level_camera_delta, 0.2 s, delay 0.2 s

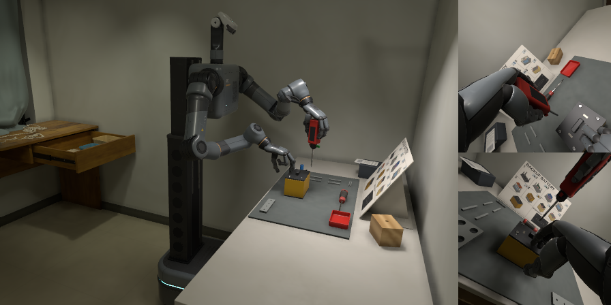R 270 501 1489, 25 96 -9, 89 -26 -38, 46, tips 17 15 124, 26 75 125, 6 80 125, -13 40 66. L 385 327 1455, 2 100 -1, -75 2 66, 36, tips 13 -21 123, 26 -72 125, 6 -74 125, -14 -67 121. Base. Camera 613, 1 28 96, 100 -3 0

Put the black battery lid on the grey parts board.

R527478486508500520484t500506500i500497500m500493500r500500501 L534500589501490500485t506467489i498520495m500513496r500500500 B500500500
